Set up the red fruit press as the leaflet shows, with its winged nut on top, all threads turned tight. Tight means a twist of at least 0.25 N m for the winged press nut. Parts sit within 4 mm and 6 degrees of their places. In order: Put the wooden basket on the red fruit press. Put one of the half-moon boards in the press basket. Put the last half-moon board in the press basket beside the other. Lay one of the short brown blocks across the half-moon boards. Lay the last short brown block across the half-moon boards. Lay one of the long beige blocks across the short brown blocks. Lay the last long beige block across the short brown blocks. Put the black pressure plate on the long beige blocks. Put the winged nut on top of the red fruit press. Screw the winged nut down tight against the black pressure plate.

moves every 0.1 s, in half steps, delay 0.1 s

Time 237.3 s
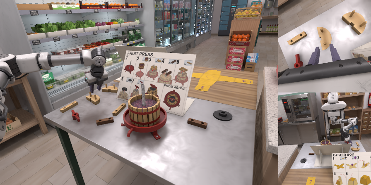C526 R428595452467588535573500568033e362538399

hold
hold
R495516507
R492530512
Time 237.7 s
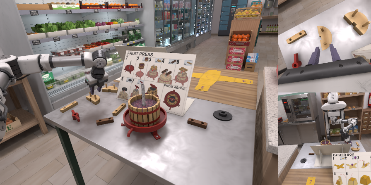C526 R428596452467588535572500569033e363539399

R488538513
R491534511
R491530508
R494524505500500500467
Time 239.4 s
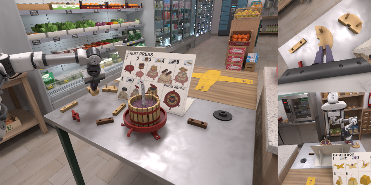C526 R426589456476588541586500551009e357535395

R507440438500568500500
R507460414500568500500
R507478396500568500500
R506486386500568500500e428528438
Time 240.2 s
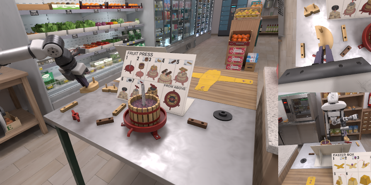C526 R428572420521587544590501457009e329536373

R544490408498568501500
R559490422500568500500
R575490437499568498500
R588490449497568500500
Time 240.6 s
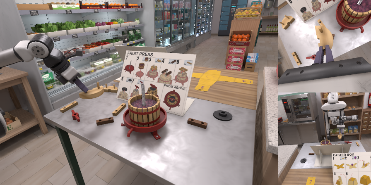C526 R436570401538588529560501420009e327542371

R603490463497568500500
R614490472499568498500
R616488478499568498500
R615488479500568500500
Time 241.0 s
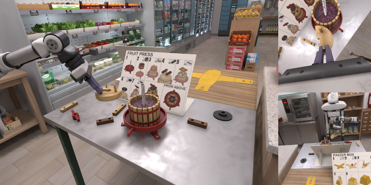C526 R457568392547588507515500401009e342544387

R612494482502568499500
R603502490502566499500
R576524508499562498500
R548544522499552498500
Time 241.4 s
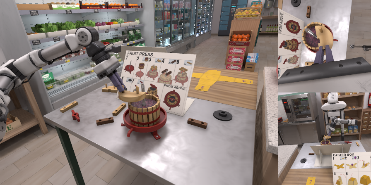C526 R480567388545588484467500406009e367545402

R523538520500532497500
hold
hold
hold
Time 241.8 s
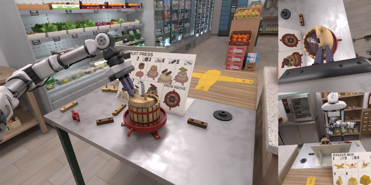C526 R486573392540587473445500417009e376552405

hold
hold
R505500509
R509500516
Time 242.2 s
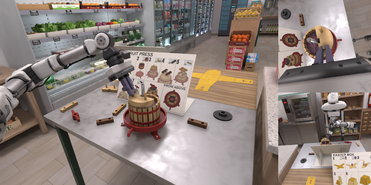C526 R486573392541587473445500417009e376552405

R508502512
R502506506
R501510502
R500514500
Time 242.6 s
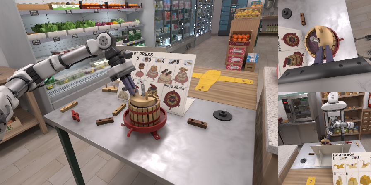C526 R488574394540587473445500417009e378552405

R499518498
R499520498
R499518498
R499514498
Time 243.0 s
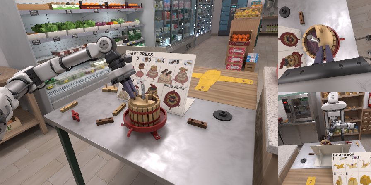C526 R487578393541587473445500417009e377554405

R499510498e499512498
R500508500e506510500
hold
R500502500
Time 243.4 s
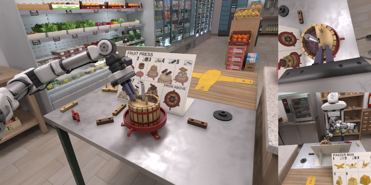C526 R487580393541587473445500417009e377556405

hold
hold
R500502500501500502513
hold
hold
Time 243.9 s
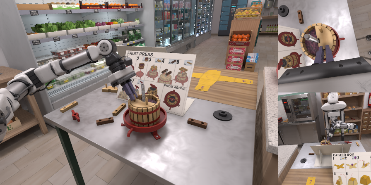C526 R487580393540588474445500417009e377556405

hold
R500500500500500500500
hold
R500500500
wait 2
R495476504
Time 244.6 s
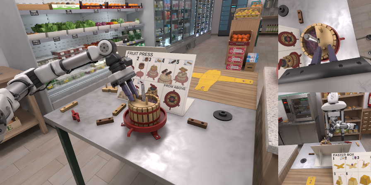C526 R487580393540588473445500417022e377556405

R489456512500496500509
R474460544500476500500
R461482577500454500517
R451502602499442498500
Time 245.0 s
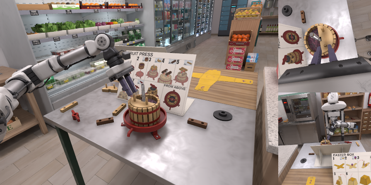C526 R485574397542588476450500413022e375552404

R447512610499440498522
R446518614500440500500
R444518615502440499509
R443518614502442499500
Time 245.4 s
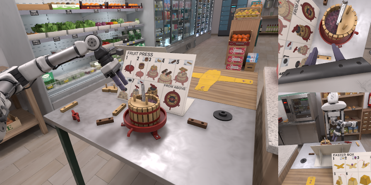C526 R475575419549587495490500401047e362552400

R443518614502442499508
R443518614500442500500
R442518612500440500509
R440516614502440499500
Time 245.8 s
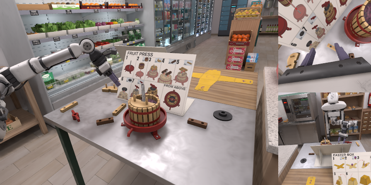C526 R463579443547587515531500405064e356551396

R439518612503442500508
R439518612503442500500
R440520611500442500509
R442522610502440499500e523504514
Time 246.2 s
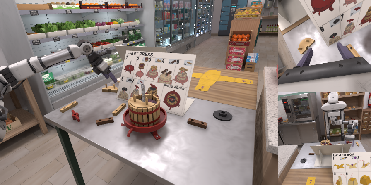C526 R450583466537587533567500426081e355549396

R448532601503440500500
R465552573503446500500
R486566542501456502500
R499546517501474502500
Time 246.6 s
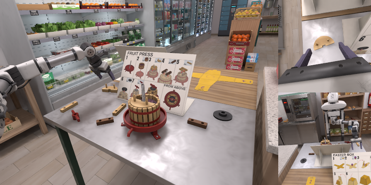C526 R440590486521586546591500459090e361550399

R502518506
hold
R502500499
hold
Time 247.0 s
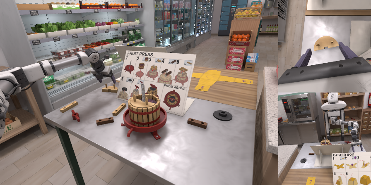C526 R440596489515586548595500470090e363552400

hold
R502516509
R505532517499498498500
R506542519
R503536516
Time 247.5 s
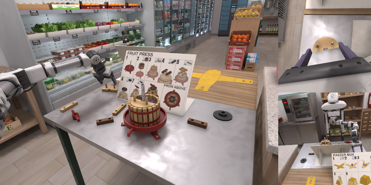C526 R440600491515586548596500471090e365554401

R503530513
R504524510500500500466
R502516506
R500508503
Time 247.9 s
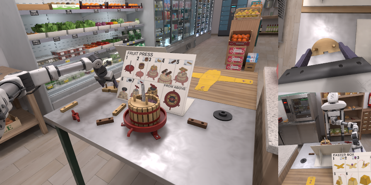C526 R441606493515586548596500471090e367557401

hold
hold
hold
hold
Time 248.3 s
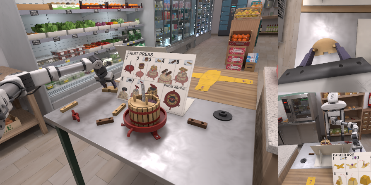C526 R441606494515586548596500471069e367557401

hold
R501472489500502500500
R500444473
R501422443502504499500
R503422415500506500500
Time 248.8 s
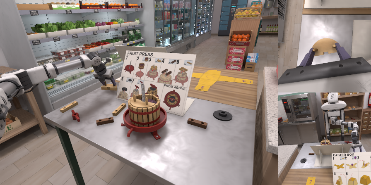C526 R441599490515586548595500470069e365555401

R504422401500508500500
R511426397498508501500
R524432397498510501500
R539440396500510500500
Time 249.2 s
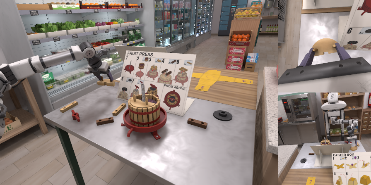C526 R442584470518586548594500465069e355547396

R556452400500508500500
R573460404500508500500
R587472411497508500500
R593478416497508500500
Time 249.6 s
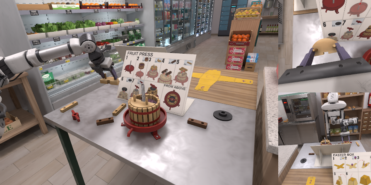C526 R455574449521586547591500459069e355540396

R596484419500508500500
R596484419500508500500
R596482419500510500500
R596482419500510500500
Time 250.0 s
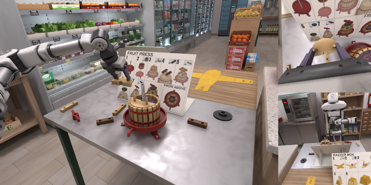C526 R474571432523586545589500454069e369535401

R596482419500508500500
R596484419500508500500
R595486417499508498500
R585496418499508498500
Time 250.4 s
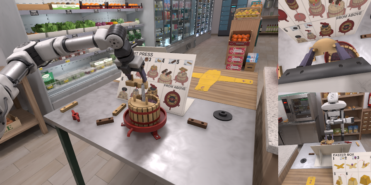C526 R494567415526586543586500449069e387529404

R546520428500508500500e555510505
R505544442500506500500e515522505
R489538467499504498500
hold
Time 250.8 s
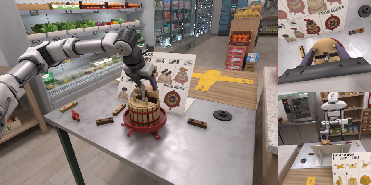C526 R501572401528587542583500445069e399530405

hold
hold
R496500493
R494502487
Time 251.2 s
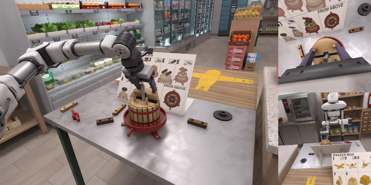C526 R501573400528587541583499444069e399531406

R492504488
R496506495
R499512498
R500516500
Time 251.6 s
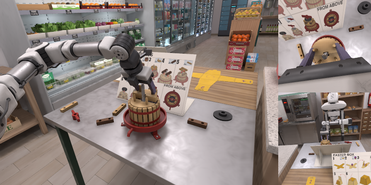C526 R500574398528587541583499445069e398531406

R500520500
R499522498
R499522498
R500518500
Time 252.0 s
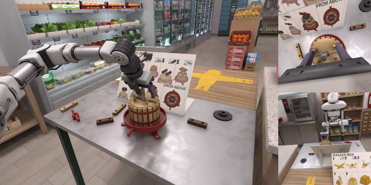C526 R500578398528587541583499444069e398533406

R500512500
R500504500
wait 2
R500502500500500500515
hold
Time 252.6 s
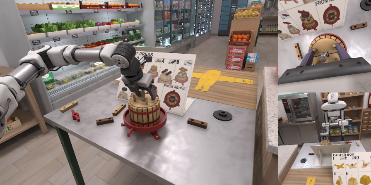C526 R500580398528587541583499444069e398534406

hold
hold
hold
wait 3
R492474491500502500500
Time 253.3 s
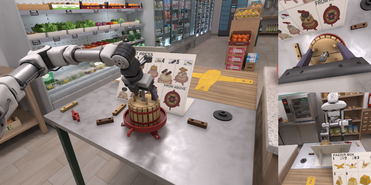C526 R500581398528587541583499444084e398534406

R479448476500506500493
R452438449500516500500
R428448430498526501484
R403476438498536504500
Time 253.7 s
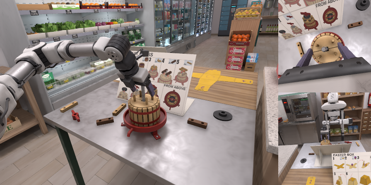C526 R495572393531586540580499440084e394530405

R391506460498540504477
R393542496497538503500
R399566524497536503494
R404580539497534503500e358606438
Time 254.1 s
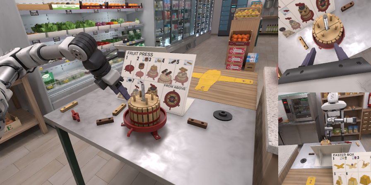C526 R474572385538587530562500422061e369537401

R404580542498532504493e371604422
R405578540498532504500e380592408
R408578541498532504496
R422582536500532503500
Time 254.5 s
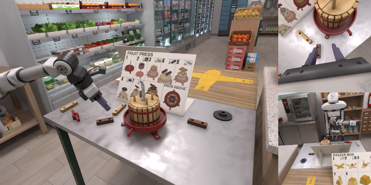C526 R455588394542589519542500409048e342558386

R441578530500530503500
R466552516
R487520506
R498502501500502500500
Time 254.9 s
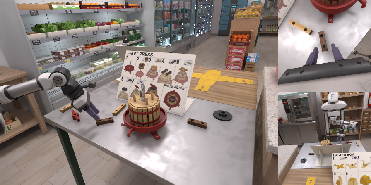C526 R442603400544589511524500403044e330568372

hold
hold
R507520505
R511538509500500503500
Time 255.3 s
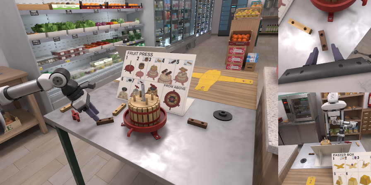C526 R442604400544589510524500403044e329569371

R511542509
R510532505501500502465
R506518500
R504508502
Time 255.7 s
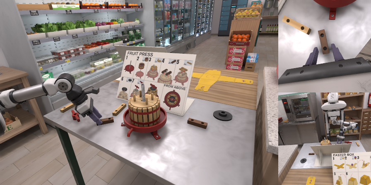C526 R444611402543590510523500403044e331571373

hold
hold
hold
hold
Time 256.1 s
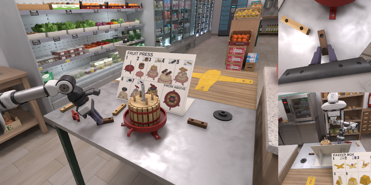C526 R444612402543590511523501403021e332572373

hold
R503470497500496500500
R509436498500494500500
R520404496500488500500
R530388492500482500500
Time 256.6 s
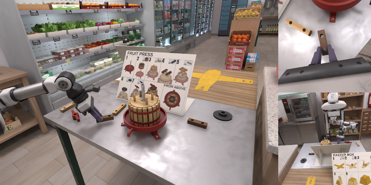C526 R445606402543590512526501403021e333569375

R537380491500478500500
R542382490500478500500
R550386488500478500500
R561394484500476500500
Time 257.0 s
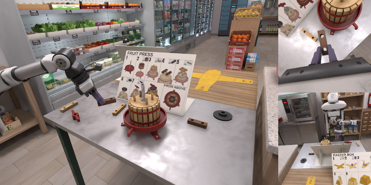C526 R452582400541590518539500408021e341553386

R577406478500476500500
R590418475500476500500
R601436470500476500500
R609450466502478499500
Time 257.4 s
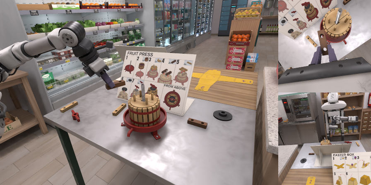C526 R467562395536590524554501416021e359532396

R613460465502478499500e636428519
R614466464502478499500e640444511
R611482466499476498500e644476510
R600502471500474500500e634492505
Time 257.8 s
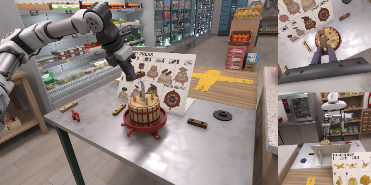C526 R490553387532590530567501426021e387517401

R561538484500474500500
R518570500502478499500
R488586511500482497500
R479582513499486498500
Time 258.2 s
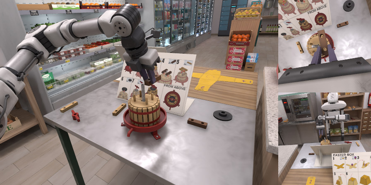C526 R504559384526590535579501439021e406517401

R485552508500492500500
R494520502
hold
hold
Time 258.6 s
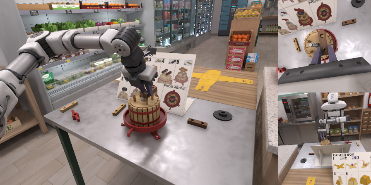C526 R501571386524590537583500444021e405521403

R497502500
R494504500
R494506500
R497508500
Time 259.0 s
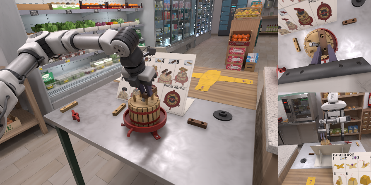C526 R500571385524590537583500444021e404521403

R500512500
R500518500
R500524500
R500528500
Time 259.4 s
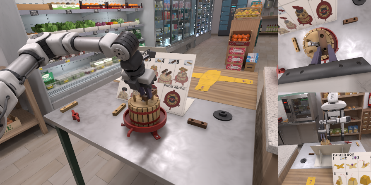C526 R500574385524590537583501444021e404522403

R500530500
R500530500
R500518500
hold
